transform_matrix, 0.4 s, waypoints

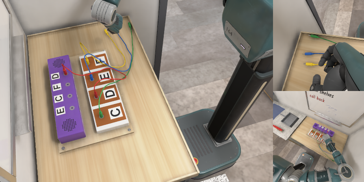R 444 -392 127, 34 -70 -62, -87 1 -49, 11, tips 17 29 106, 18 65 108, 6 43 75, -10 40 66, -21 39 60. Base. Camera 618 459 824, -20 -54 -82, -94 35 -1
matrix: -0.346 -0.873 0.343 0.444 -0.710 0.005 -0.705 -0.392 0.614 -0.487 -0.621 0.127; gripper: 0.011; thumb: 0.017 0.029 0.106; index: 0.018 0.065 0.108; middle: 0.006 0.043 0.075; ring: -0.010 0.040 0.066; little: -0.021 0.039 0.060
base: 0.000 0.000 0.000

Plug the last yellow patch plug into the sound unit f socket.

matrix: 0.023 -0.993 0.114 0.440 -0.845 -0.080 -0.529 -0.426 0.534 -0.084 -0.841 0.055; index: 0.017 0.065 0.108
